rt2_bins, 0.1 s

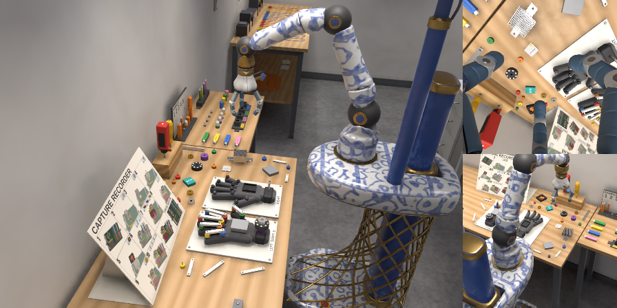R 498 -75 278, -1 0 -100, -33 94 0, 82, tips 0 -55 147, 40 23 147, -40 23 147. Base. Camera 294 1400 1013, 14 -83 -54, -98 -18 3

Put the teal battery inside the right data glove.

0 139 137 115 128 128 134 138 128 130 128 128 128 128 128 128 128 128 128 128
